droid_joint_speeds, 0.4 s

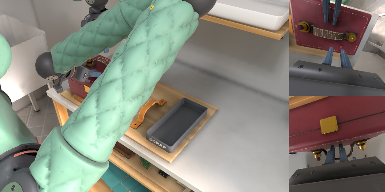R joints 129 3 -103 138 -117 89 -48, 466 163 152, 82 13 -56, -15 99 0, 14. L joints 142 52 -121 129 120 -82 75, 544 214 210, 0 0 -100, -15 99 0, 24. Torso joints 474. Camera 62 -595 708, 51 59 -63, 75 -66 -1

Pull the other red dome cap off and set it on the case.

[0.00, 0.00, 0.00, 0.00, 0.01, 0.00, 0.00, 0.87, -0.05, -0.40, 0.13, 0.00, 0.13, 0.22, 0.29, 0.78, -0.002]
